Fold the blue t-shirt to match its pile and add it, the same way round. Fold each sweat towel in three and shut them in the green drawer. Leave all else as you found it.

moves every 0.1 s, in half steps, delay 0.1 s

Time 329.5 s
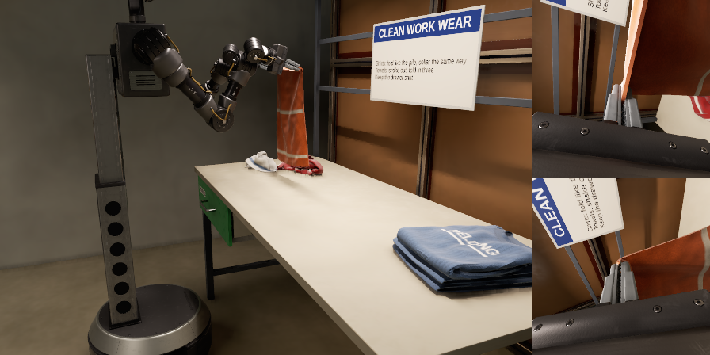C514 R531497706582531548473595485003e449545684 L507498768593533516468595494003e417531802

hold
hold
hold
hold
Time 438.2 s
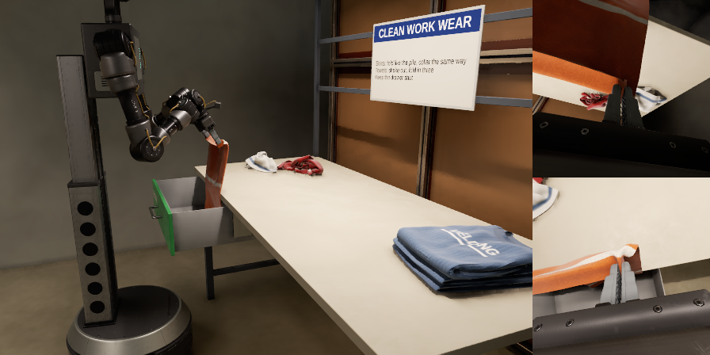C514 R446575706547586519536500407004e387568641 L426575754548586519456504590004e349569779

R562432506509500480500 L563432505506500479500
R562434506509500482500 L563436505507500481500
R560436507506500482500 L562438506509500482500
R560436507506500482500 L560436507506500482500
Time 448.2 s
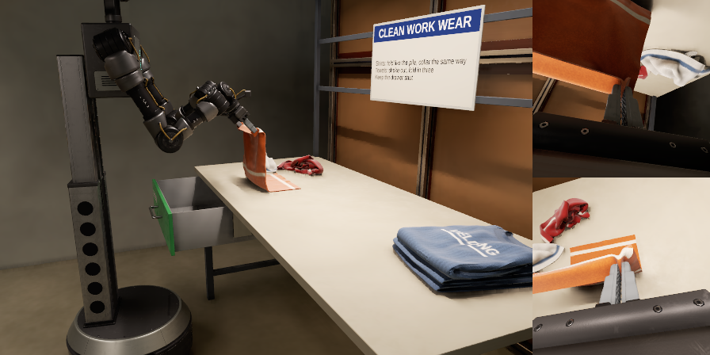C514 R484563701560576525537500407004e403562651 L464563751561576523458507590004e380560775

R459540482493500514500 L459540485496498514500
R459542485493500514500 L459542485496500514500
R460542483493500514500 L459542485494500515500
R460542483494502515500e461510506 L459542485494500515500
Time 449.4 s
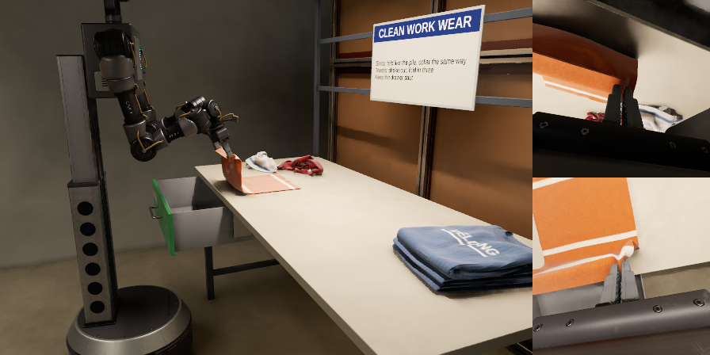C514 R457588690535593514537501407004e377568654 L438588740536592514456504589004e357569761

R449524480495500509500e461504493 L448524481496500511500
R452524480495500509500e462502498 L451524481497500513500
R452524480495500512500e462502495 L451524481497500513500
R451522481495502512500e466504487 L451522481496500511500
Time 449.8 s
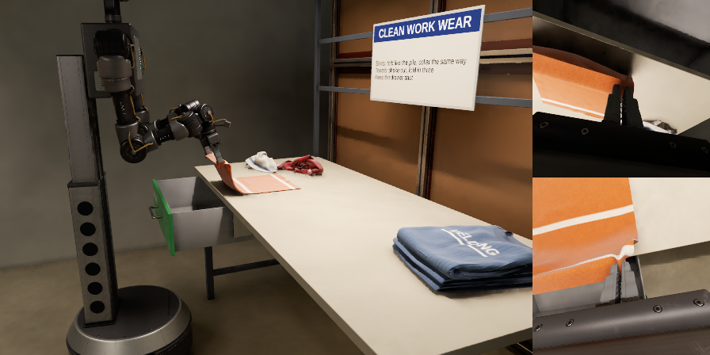C514 R447593686528595512537501407004e368569652 L427593736528595511456503590004e349570757

R449516480495502509500e464504475 L449516482498500510500
R448512478496500508500e459502479 L448510481498500507500
R448508478498500507500 L447508479498500507500
R448508478497500505500 L448508481498500507500
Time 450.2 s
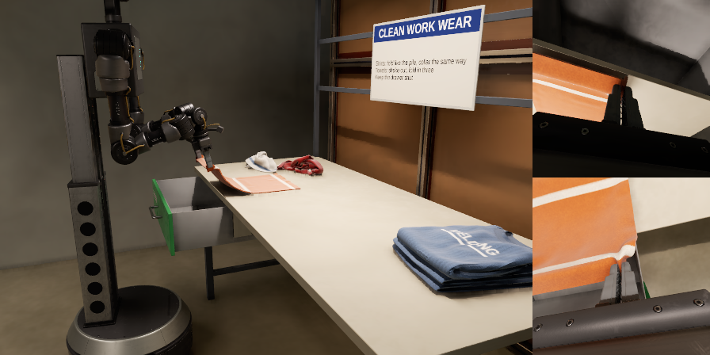C514 R438596683521597509537501407004e360570649 L418596733522597509456502590004e341571754

R449508480495500507500 L448508481496500508500
R453508481496500508500 L452508483499500508500
R469504487 L468504490499498506500
L487502497
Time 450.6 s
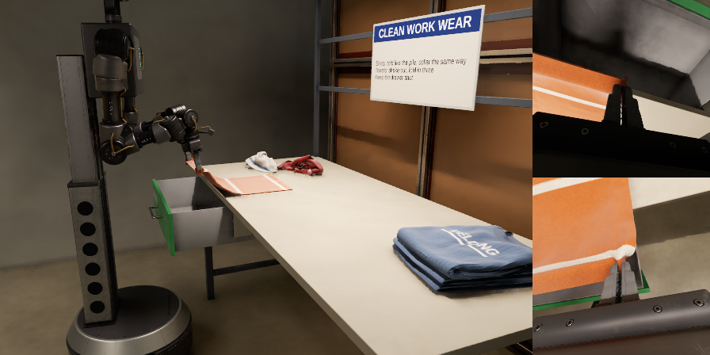C514 R426598678516598507537501407004e351569647 L406598728517598506456502590004e332570752

hold
hold
hold
hold
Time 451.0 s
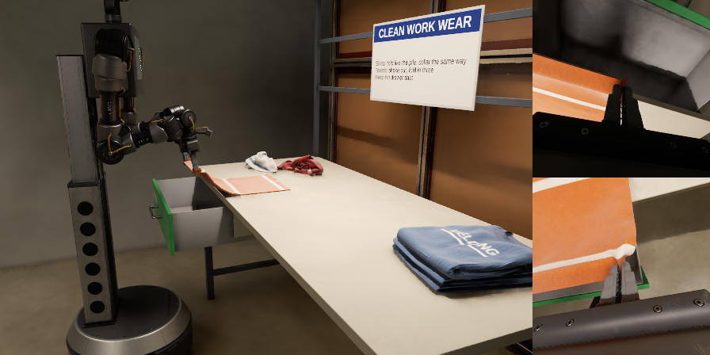C514 R424598678515599507537501407004e349569647 L405598727516599506455502589004e331570752

hold
hold
Re509504480
hold
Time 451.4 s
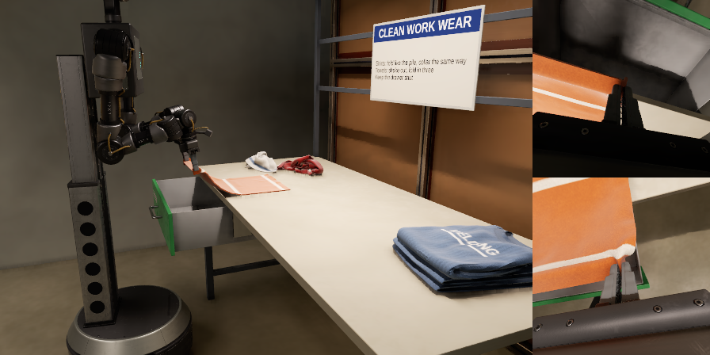C514 R424598678515599507537501407004e349569647 L404598727516599506455502589004e331570752

hold
hold
hold
B501500500
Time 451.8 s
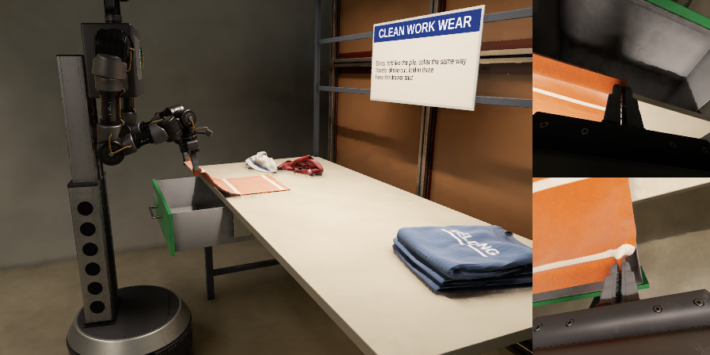C514 R424598677515599507537501407004e350570645 L405598727516599506455502589004e331570752

B510500500
B525500500
B538500500
B543500500
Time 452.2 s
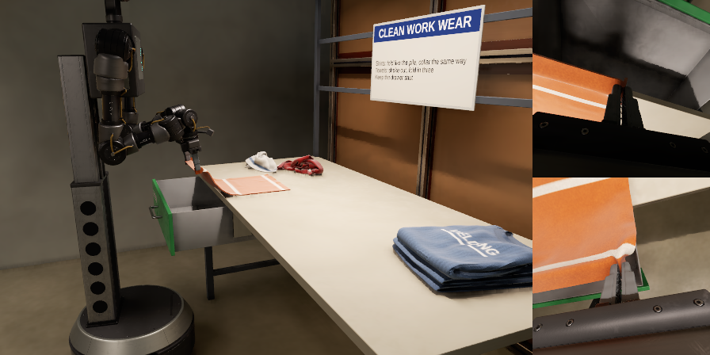C514 R426598678516599507537501407004e355570645 L406598728517598506455502589004e336570753

B539500500
B526500500
hold
L485494497
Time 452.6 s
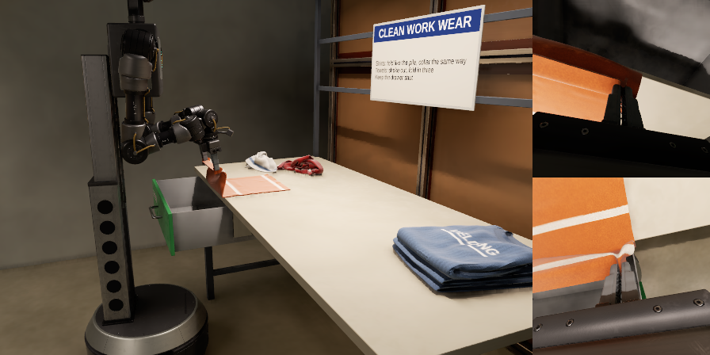C514 R446599682514599507537501407004e370570649 L426599732515599506455502589004e351570756

hold
hold
hold
hold
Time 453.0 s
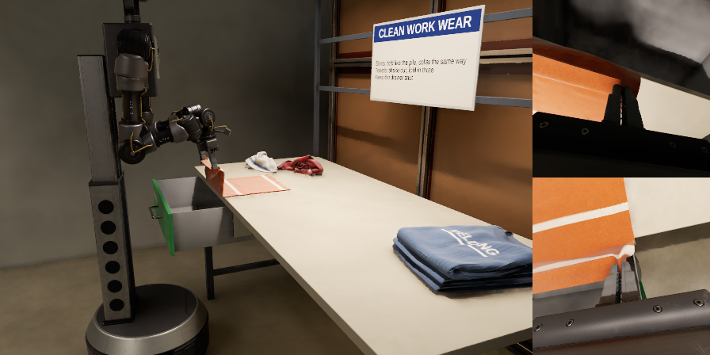C514 R443598682516599507537501407004e370570649 L424598731517598506455502589004e351570756

hold
hold
hold
hold
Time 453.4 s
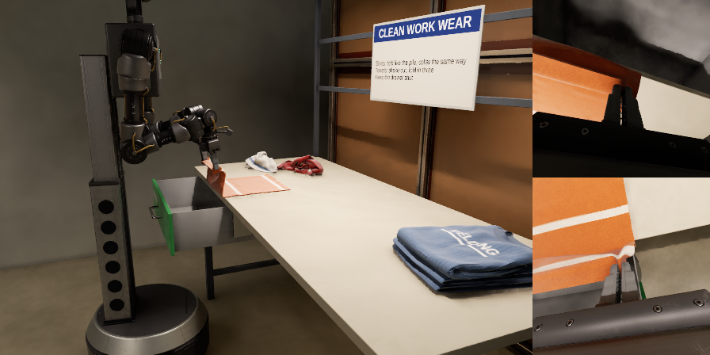C514 R444598682515599507537501407004e370570649 L425598732516599506455502589004e351570756

L503502500500500500500
hold
Le509504529
L498498501e520506559
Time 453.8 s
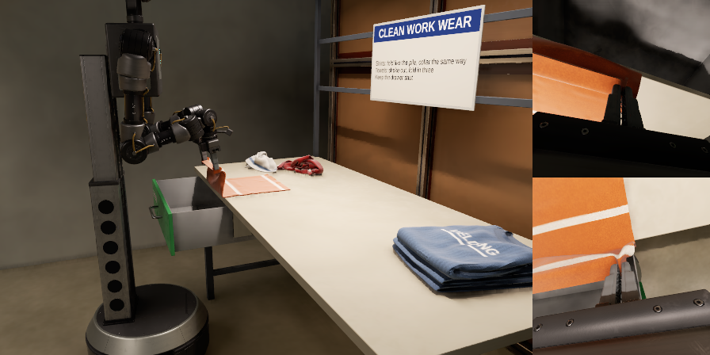C514 R444599682515599507537501407004e370570649 L425599732516598506455502589004e351570756

Le527504574
R501500502 Le532500573
Le536498569
Le541494562
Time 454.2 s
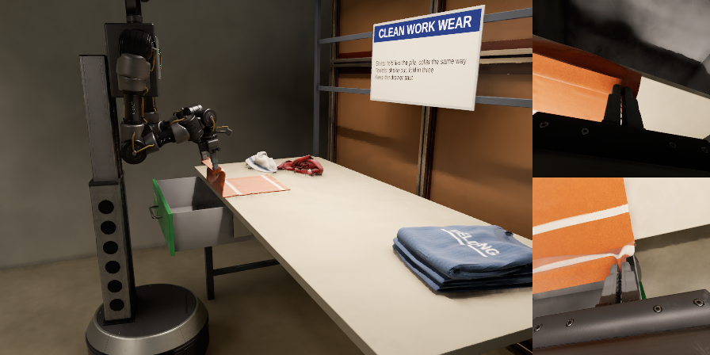C514 R444598682515599507537501407004e370570649 L425598732517598506455502589004e356571769

Le545492561
Le549488556
Le553486552
R500500500 Le553484545
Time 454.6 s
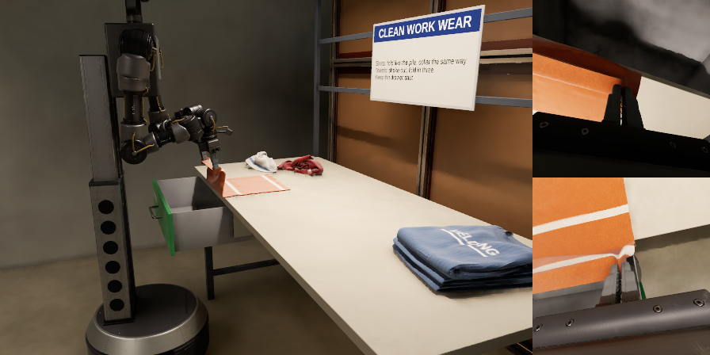C514 R444598682515599507537501407004e370570649 L425598731517598506455502589004e365570782

Re506504482 Le536490528
Re515506462 L498500501
Re522506451
Re523504450
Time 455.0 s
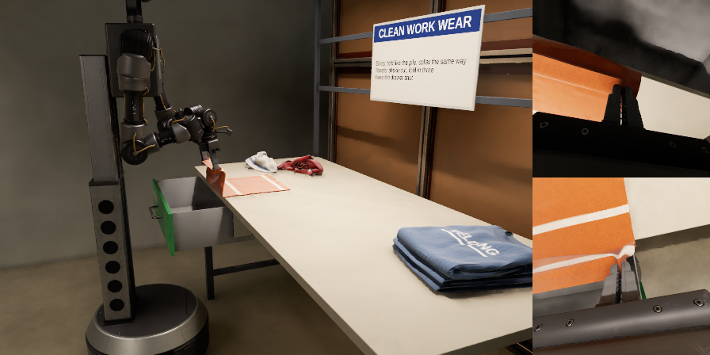C514 R444599682515599507537501407004e372570645 L425598732517598506455503589004e372568788

R507506502498500504500 L508506504499500506500
R518514509495500512500 L519516510497500513500
R526520515493500516500 L526522515494500518500
R528524515491502518500 L528524518494500518500
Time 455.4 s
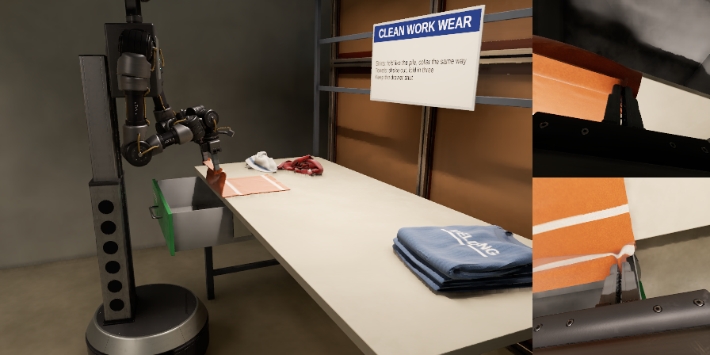C514 R446600683512599506537501407004e377571642 L426600732512599504455502589004e371568785

R528524515493502519500 L527524517494500518500
R527522514493500519500 L527522514494500518500
R527520514491500518500 L526522515495500519500
R529520513491502518500 L527522517495500519500
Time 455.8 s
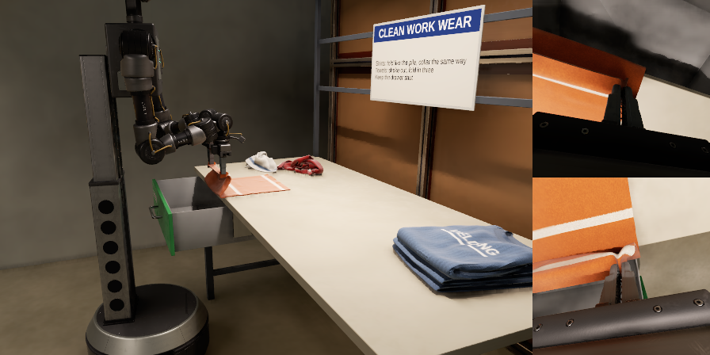C514 R451605686498600500537501407004e387571650 L432605736499600499455501589004e369570774

R527524514491502518500 L528524515494500518500
R526528512493500516500 L527526514494500518500
R526528510493500516500 L526528512494500518500
R526528510493500516500 L526528510496500517500
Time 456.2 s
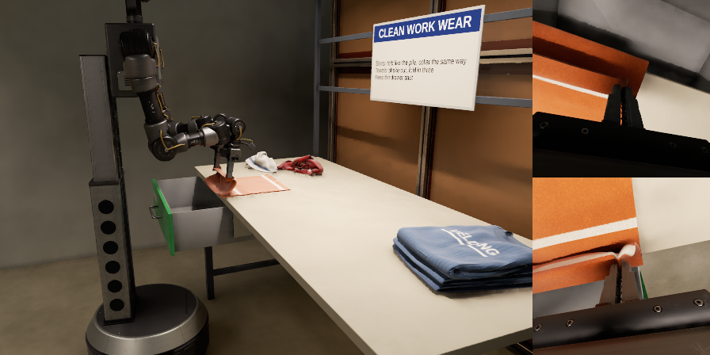C514 R456609689486599495537500407004e398569656 L437609738486599494455499589004e375570766

R526528510493500516500 L526530510496500517500
R527530511493500516500 L526530512496500517500
R527530511494500518500 L527528514494500518500
R527528511494500518500 L526528512494500518500
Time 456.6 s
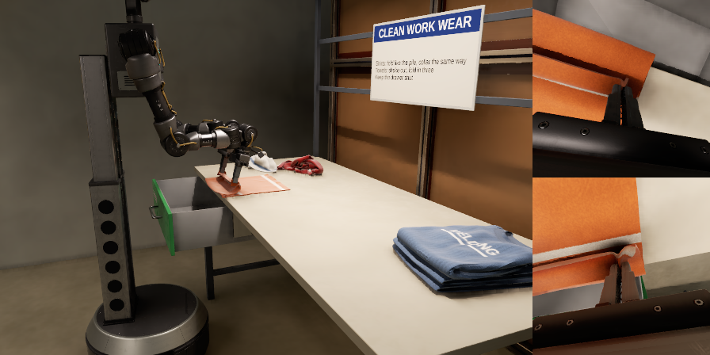C514 R462615691474596490537500407004e409565661 L442616740474596490456497590004e383567759

R521520506495502512500 L519520507496500514500
R510508502 L508508504
hold
hold
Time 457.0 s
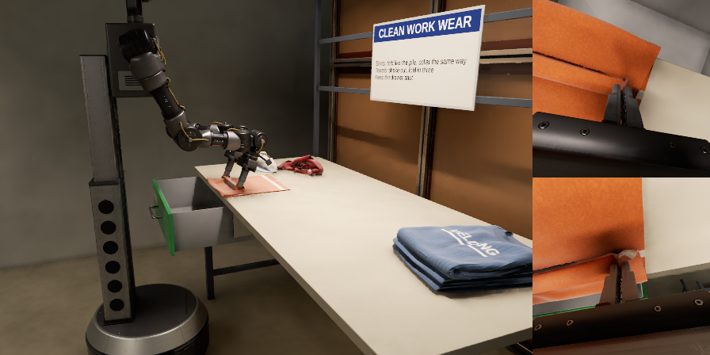C514 R467621693463592486536500407004e419561664 L447621742463592486456496590004e391564756

hold
hold
hold
R496500495 L494500499502500499500
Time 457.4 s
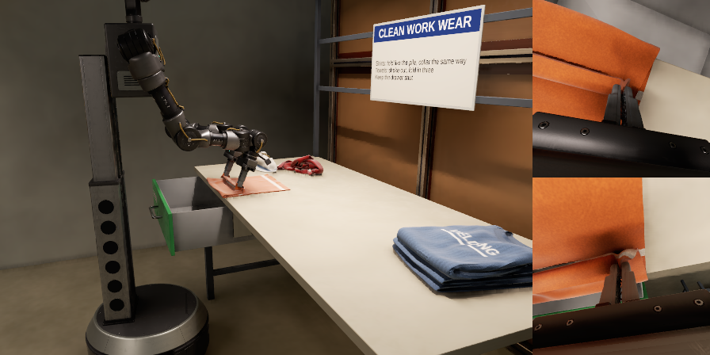C514 R466620693464592486536500407004e418561664 L447620742464592486456496590004e391564756

R488498492500500497500 L486498499
R481498490 L480498498502500496500
R484496490500500497500 L482498500
R491498492 L487500500
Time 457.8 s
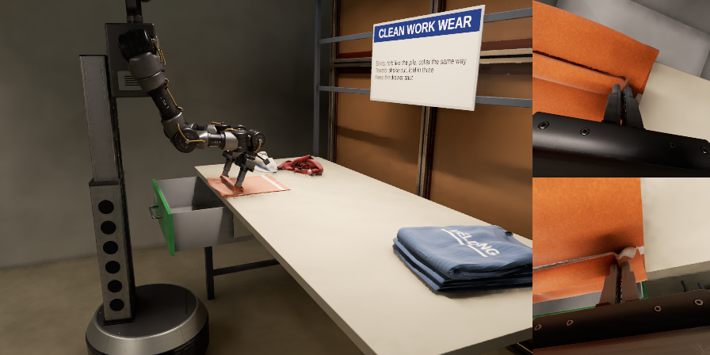C514 R465620692465593487536500407004e415563663 L445620742465593486456497590004e388566757

hold
hold
hold
R500500500500500500500 L500500500500500500500
